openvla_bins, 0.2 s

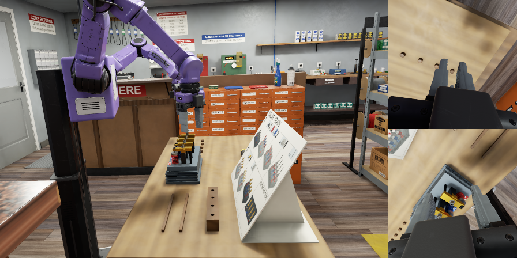R -6 -8 985, 5 97 26, -72 21 -66, 60. L -78 -91 1510, 5 97 24, -13 -24 96, 17. Base. Camera 474, -5 -97 -25

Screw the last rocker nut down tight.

131 129 120 127 128 128 163 128 128 128 128 128 128 46 128 128 128
